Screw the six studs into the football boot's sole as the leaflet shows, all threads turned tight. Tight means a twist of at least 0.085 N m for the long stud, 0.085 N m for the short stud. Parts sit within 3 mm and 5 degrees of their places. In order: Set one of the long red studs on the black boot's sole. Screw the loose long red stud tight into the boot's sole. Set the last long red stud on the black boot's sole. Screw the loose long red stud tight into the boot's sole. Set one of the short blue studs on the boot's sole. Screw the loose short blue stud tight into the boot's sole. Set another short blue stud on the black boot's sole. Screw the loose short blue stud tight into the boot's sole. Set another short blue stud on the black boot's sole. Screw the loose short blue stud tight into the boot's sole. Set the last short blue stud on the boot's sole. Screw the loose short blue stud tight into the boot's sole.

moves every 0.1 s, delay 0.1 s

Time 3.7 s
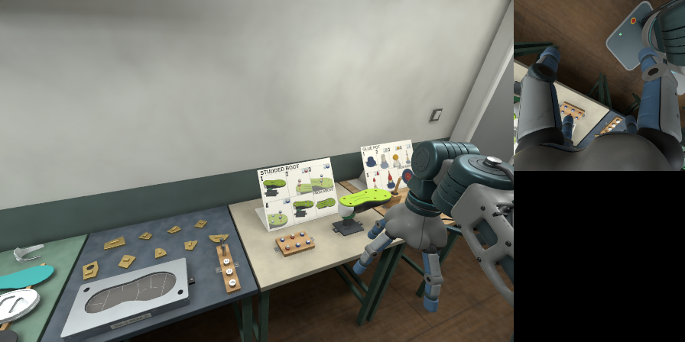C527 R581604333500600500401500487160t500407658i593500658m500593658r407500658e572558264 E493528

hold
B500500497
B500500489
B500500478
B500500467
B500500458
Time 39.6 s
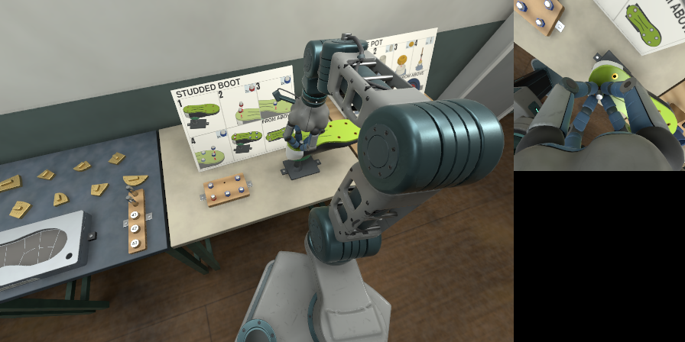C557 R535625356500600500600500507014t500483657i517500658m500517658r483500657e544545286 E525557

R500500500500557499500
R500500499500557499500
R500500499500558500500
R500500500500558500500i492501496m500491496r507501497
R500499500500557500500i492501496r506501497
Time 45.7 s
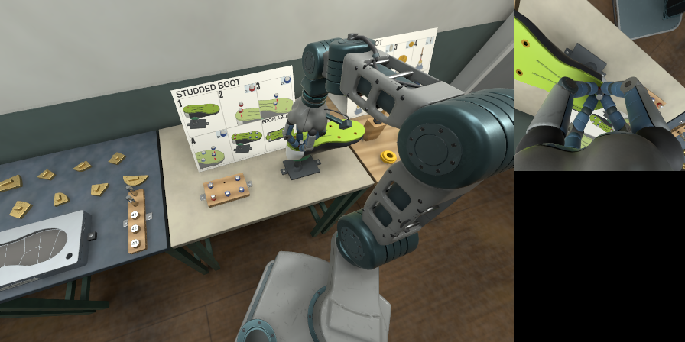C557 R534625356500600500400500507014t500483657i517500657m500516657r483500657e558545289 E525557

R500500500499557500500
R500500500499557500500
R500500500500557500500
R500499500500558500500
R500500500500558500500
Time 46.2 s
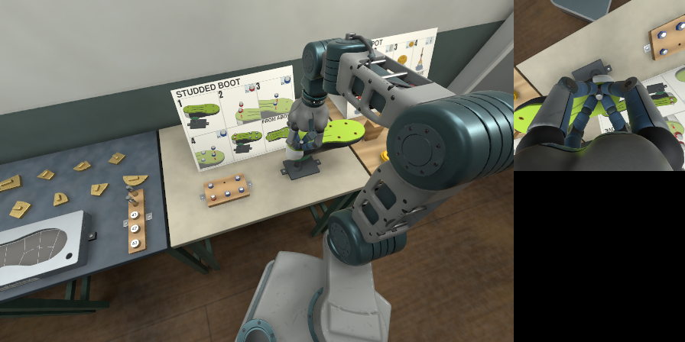C557 R534625356500600500455500589014t500483657i517500657m500516657r483500657e554545288 E525557

R500500500500557500500
R500500499500557500500
R500500499500557500500
R500500500500557500500
R500500500500557500500
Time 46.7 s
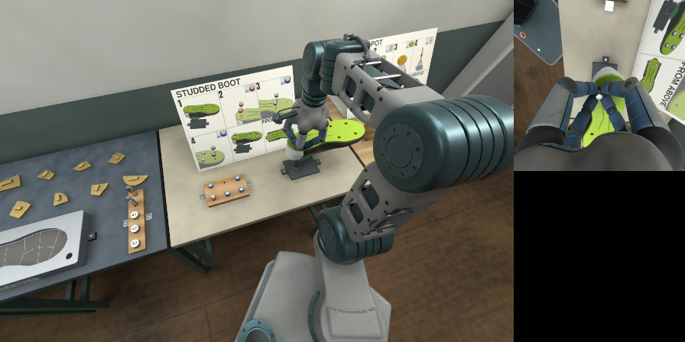C557 R535625356500600500554500584014t500483657i517500657m500516657r483500657e548545287 E525557

R500500500500558500500
R500500500500558500500
R500500500500557500500
R500500500500557500500
R500500500500557500500
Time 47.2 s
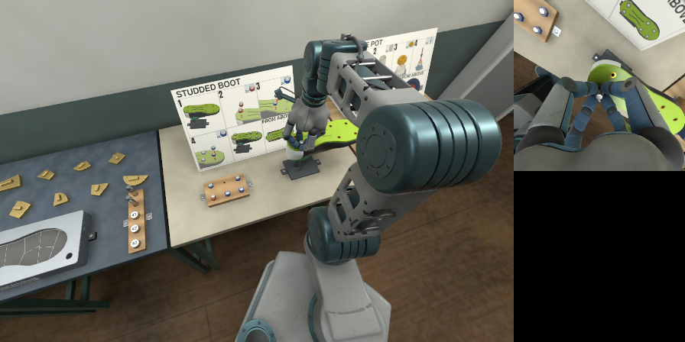C557 R535626356500600500600500497014t500483657i517500657m500516657r483500657e542545286 E525557

R500500500500558500500
R500500500500558499500
R500500500500557499500
R500500500500557500500t500504499
R500499500500546500500t500502499i497500498m500496498r503500498
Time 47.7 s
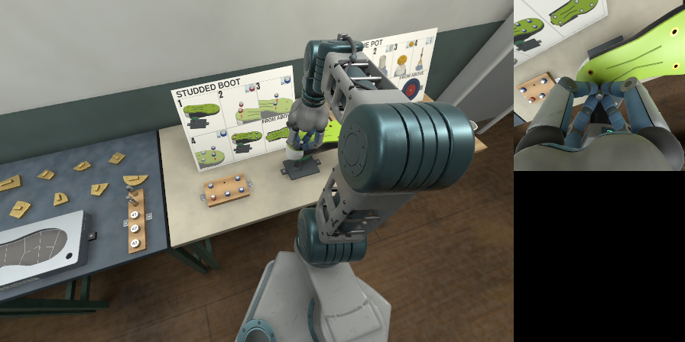C557 R535626356500600500548500412014t500483657i517500657m500516657r483500657e536545286 E525557

R500500500500528500500t500499500i501500500m500501500r499500500
R500500500500513499500t500498500i502500500m500503500r497500500
Rt500496500i504500500m500504500r496500500
R500500500500501500500
Ri503500500m500504500
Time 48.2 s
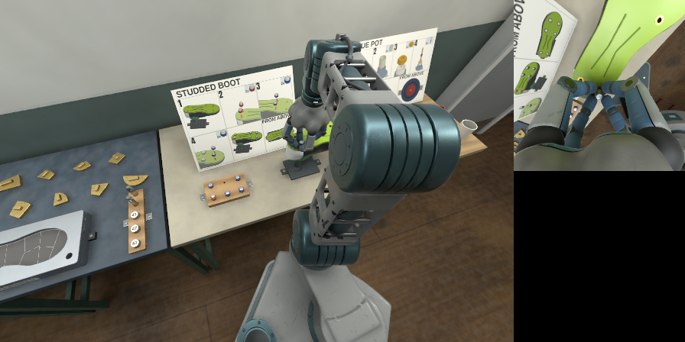C557 R535625356500600500513500401020t500480657i520500657m500519658r480500657e535545286 E525557

hold
R500500500500495500500t500499500r499500500
R500499500500476500500
R500499500500457500500
R500499500500447500500
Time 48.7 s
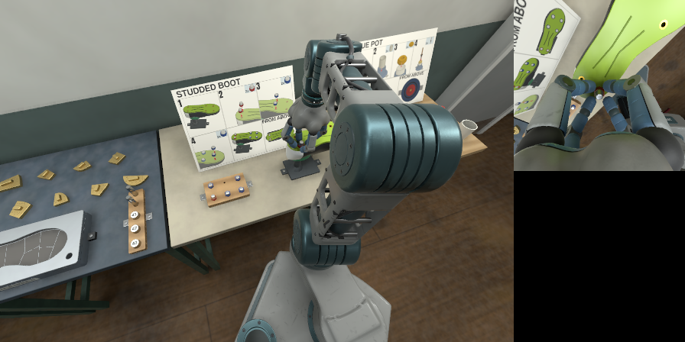C557 R535625356500600500534500406025t500478657i522500657m500523658r478500657e537545286 E525557

R500499500500445500500
R500499500500445500500
R501500500500446500500
R501500500500446501500
R500500500500446501500
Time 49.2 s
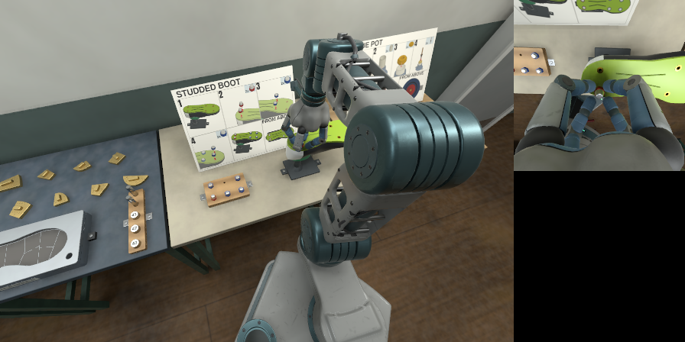C557 R535625356501600500597499476026t500478657i522500657m500523658r478500657e542545286 E525557

R500500500500446500500
R500500500500446500500
R500500500500446500500
R500500500500446500500
R500500500500445500500
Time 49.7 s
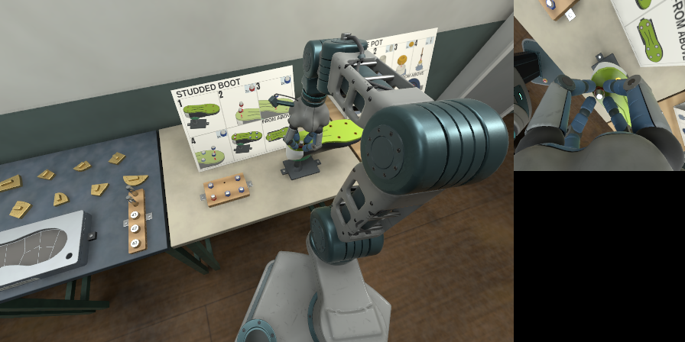C557 R534625356500600500574500567026t500478657i522500657m500523658r478500657e547545286 E525557

R500500500499445500500
R501500500499446500500
R500500500500446500500
R500500500500446500500
R500500500500446500500
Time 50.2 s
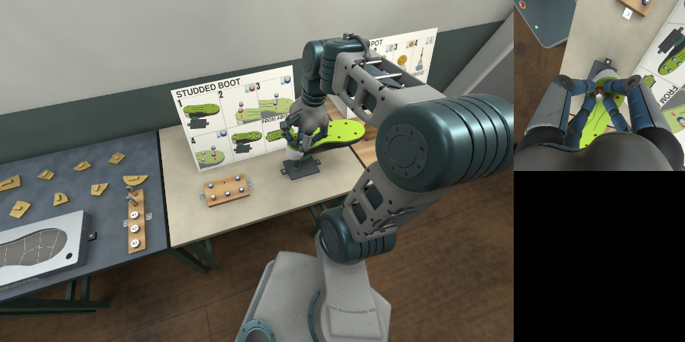C557 R534625356500600500485500599026t500478657i522500657m500523658r478500657e553545288 E525557

R500500500500446500500
R500500500500446500500
R500500500500446500500
R500500500499445500500
R500499500500445500500
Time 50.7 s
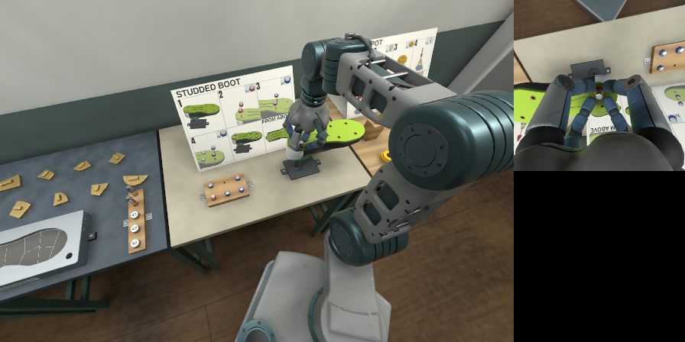C557 R534625356500600500410500543026t500478657i522500657m500523658r478500657e557545289 E525557

R501500499500446500500
R501500499500446500500
R500500500500446500500
R500500500500446500500
R500500500500446500500
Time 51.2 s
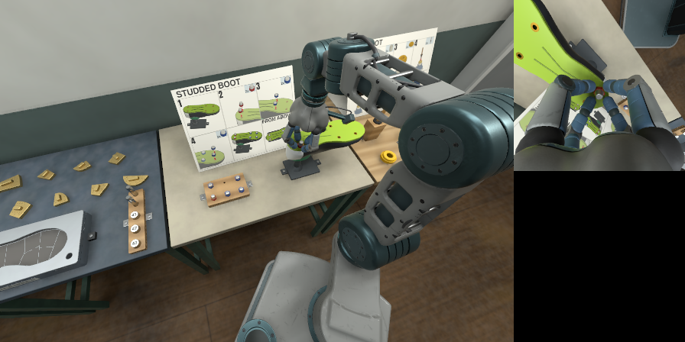C557 R535625356500600500414500448026t500478657i522500657m500523658r478500657e560546290 E525557

R500500500500446500500
R500500500500446500500
R500501500500446500500
R501502500500449500500t500504500i495500500m500495500r504500500
R500501500500464500500
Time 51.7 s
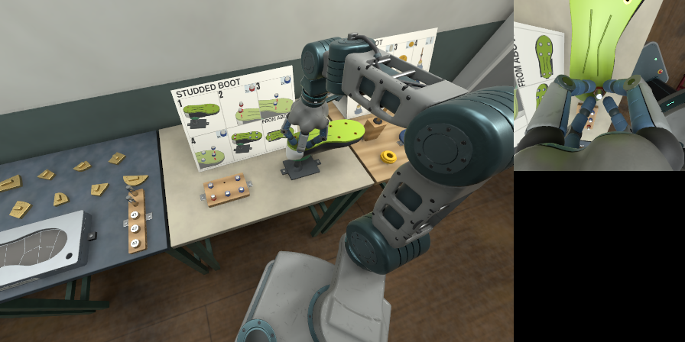C557 R534625356500600500495500400025t500478657i522500657m500523658r478500657e563546291 E525557

R500501500500480501500t500504500i495500500m500495500
R500500500500492501500t500504500i495500500m500495500r504500500
R500500500500498500500t500504500i500500499m500495500r504500500
Rt500501500i498500499m500498499r501500500
Rt500504497i491500495m500491495r507500496
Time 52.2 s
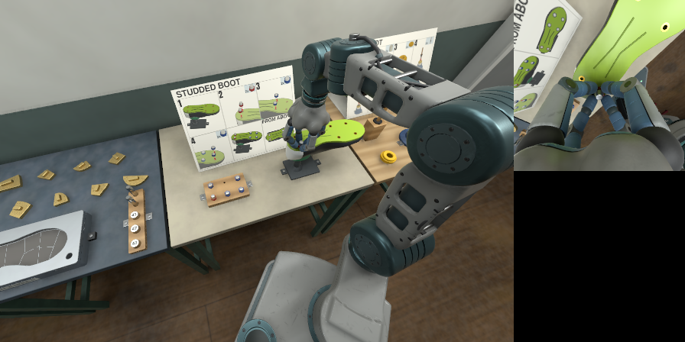C557 R534626356500600500522500402016t500483658i518500658m500518659r482500658e563546291 E525557

Rt500509495i484500492m500485491r513500493
R500501500500514500500t500510495i483500492m500484491r514500492
R500500500500536500500t500507496i487500494m500487493r511500494
R500500500500552500500t500507496m500487493r511500494
R500500500500556500500t500509495i485500492m500485492r513500493
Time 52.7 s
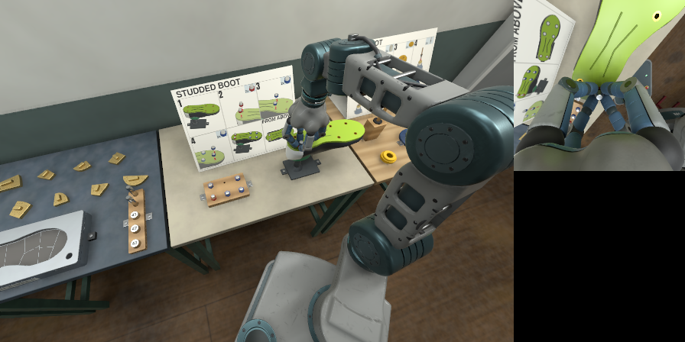C557 R535626356500600500489500401014t500483657i516500657m500516657r483500656e562546291 E525557

R500500500500557500500t500510495i483500491m500483491r515500492
R500500500500557500500
R500500500500557500500m500482490
R500500500500557500500i483500491
R500500500500557500500
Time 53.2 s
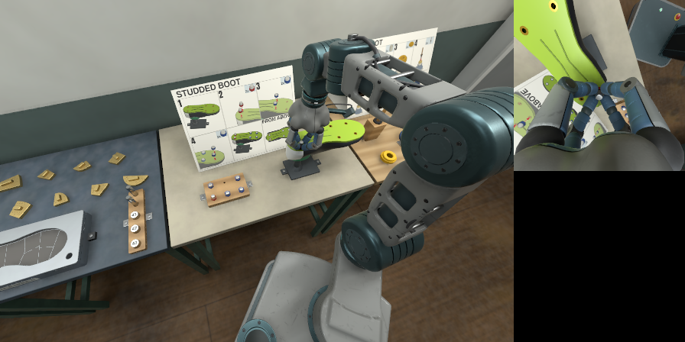C557 R535626356500600500409500458013t500484656i516500657m500516657r483500656e560546290 E525557

R500500500500556500500
R500500500500556500500
R500500500500557500500
R500500500499557500500
R500500500499557500500
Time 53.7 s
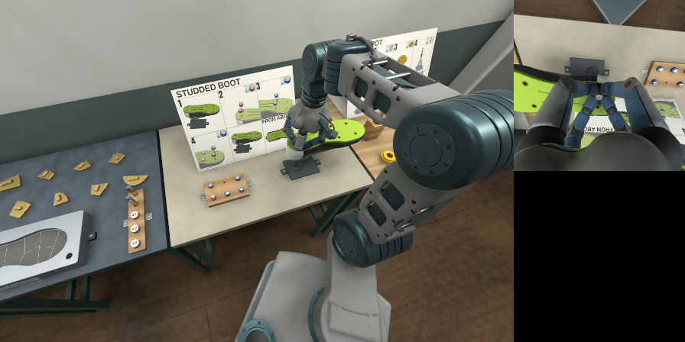C557 R534626356500600500417500556013t500484656i516500657m500516657r483500656e556545289 E525557

R500500500500556500500
R500500500500556500500
R500500500500557500500
R500500500500557500500
R500500500500557500500
